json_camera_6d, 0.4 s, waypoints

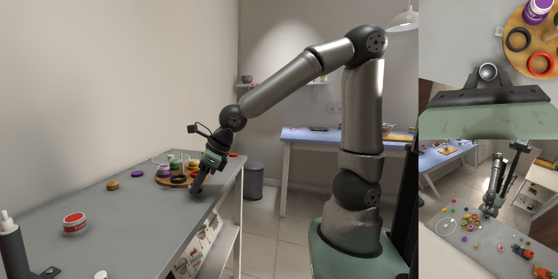R -40 135 597, -47 86 21, 7 -20 98, 41. Base. Camera 288, -1 -98 -21
{"arm": {"position": [-0.040, 0.135, 0.597], "rotation": [-0.881, -0.472, -0.034, 0.072, -0.205, 0.976], "gripper": 0.041}, "base": [0.000, 0.000, 0.000]}

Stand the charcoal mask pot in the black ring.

{"arm": {"position": [-0.040, 0.124, 0.596], "rotation": [-0.881, -0.473, -0.030, 0.076, -0.205, 0.976], "gripper": 0.031}, "base": [0.000, 0.000, 0.000]}
